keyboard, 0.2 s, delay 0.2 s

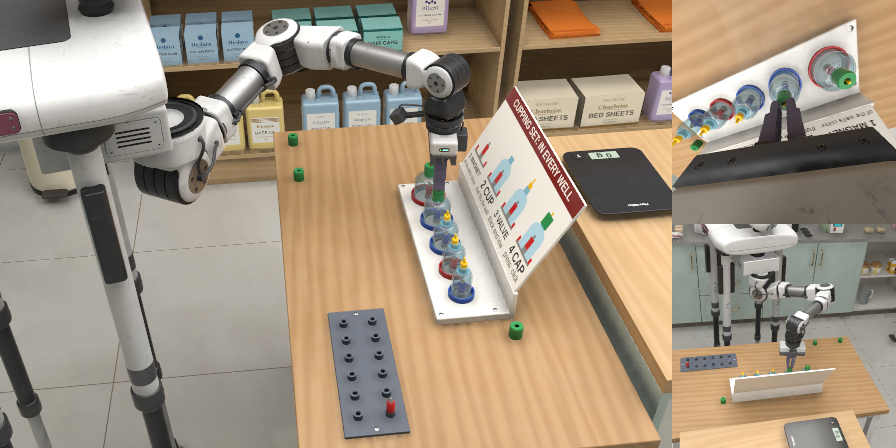R 183 876 1263, 0 100 0, 5 0 100, 9. Base. Camera 991, -1 61 79, 100 2 0

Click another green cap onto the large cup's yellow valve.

> f8
